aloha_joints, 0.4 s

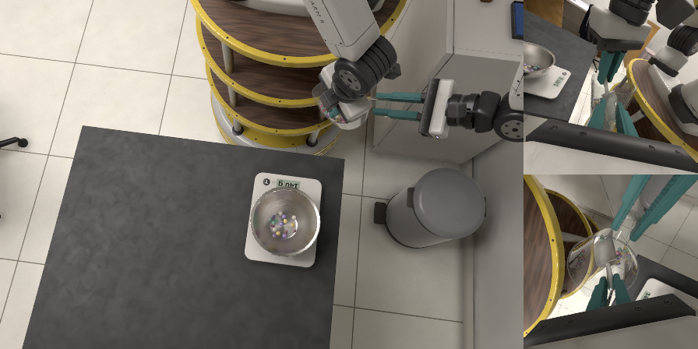R joints -26 35 17 115 -17 47 108, 399 120 908, -16 -5 -99, 78 60 -16, 16. L joints 31 36 -10 116 31 77 33, 385 223 924, -22 -83 -52, -96 9 27, 22. Camera 807 10 1745, -27 -3 -96, -13 99 1
[0.537, 0.622, -0.169, 2.029, 0.539, 1.345, 0.577, 0.20, -0.448, 0.612, 0.300, 2.010, -0.298, 0.823, 1.883, 0.14]

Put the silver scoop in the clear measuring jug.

[0.539, 0.624, -0.169, 2.027, 0.541, 1.350, 0.575, 0.00, -0.446, 0.612, 0.301, 2.011, -0.296, 0.822, 1.882, 0.25]
